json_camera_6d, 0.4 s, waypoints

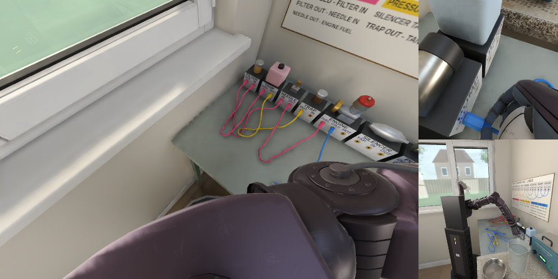R 609 100 503, -6 -18 98, 60 78 18, 0, tips 14 30 90, 16 45 92, 6 38 53, -9 36 47, -18 35 43. Base. Head -19 62. Camera 522, 0 -47 -88
{"arm": {"position": [0.609, 0.100, 0.503], "rotation": [0.797, -0.601, -0.066, 0.602, 0.779, 0.178], "gripper": 0.000, "thumb": [0.014, 0.030, 0.090], "index": [0.016, 0.045, 0.092], "middle": [0.006, 0.038, 0.053], "ring": [-0.009, 0.036, 0.047], "little": [-0.018, 0.035, 0.043]}, "base": [0.000, 0.000, 0.000], "head": [-0.339, 1.084]}

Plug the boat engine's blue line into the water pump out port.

{"arm": {"position": [0.613, 0.093, 0.506], "rotation": [0.794, -0.603, -0.070, 0.605, 0.775, 0.182], "gripper": 0.000, "thumb": [0.016, 0.042, 0.084], "index": [0.019, 0.032, 0.084], "middle": [0.006, 0.038, 0.052], "ring": [-0.009, 0.036, 0.047], "little": [-0.018, 0.035, 0.043]}, "base": [0.000, 0.000, 0.000], "head": [-0.337, 1.083]}
